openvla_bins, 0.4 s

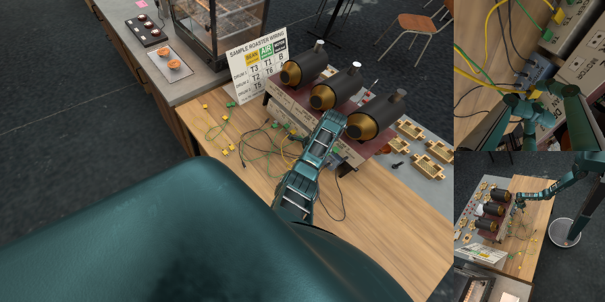R 384 -10 812, 44 15 88, 69 -68 -23, 31, tips 0 29 106, 18 11 151, -17 10 150. Base. Head 61 60. Camera 852, 0 -50 -87

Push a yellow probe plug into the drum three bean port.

133 125 130 128 128 128 28 128 128 128 128 128 128 128 128 128 128 128 128 128 128
